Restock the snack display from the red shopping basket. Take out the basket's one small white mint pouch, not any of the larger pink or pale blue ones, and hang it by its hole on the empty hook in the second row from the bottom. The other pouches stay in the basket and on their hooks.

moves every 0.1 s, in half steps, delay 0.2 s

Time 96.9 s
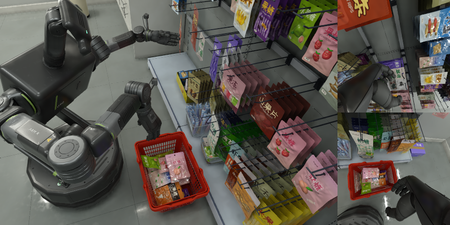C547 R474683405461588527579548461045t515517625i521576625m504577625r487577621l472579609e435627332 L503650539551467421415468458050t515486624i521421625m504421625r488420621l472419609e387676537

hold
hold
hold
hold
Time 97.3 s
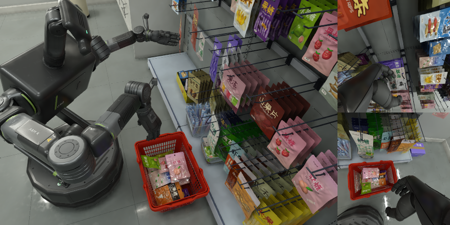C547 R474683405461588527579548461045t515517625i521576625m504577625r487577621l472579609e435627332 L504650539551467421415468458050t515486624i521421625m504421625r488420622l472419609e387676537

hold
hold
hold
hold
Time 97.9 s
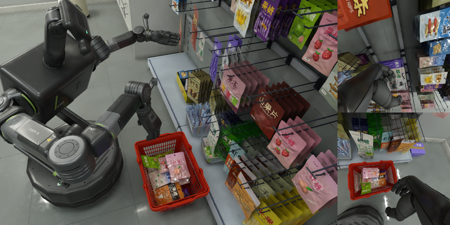C547 R474683405461588527579548461045t515517625i521576625m504577625r487577621l472579609e435627332 L504650539551467421415468458050t515486624i521421625m504421625r488420622l472419609e387676537

done
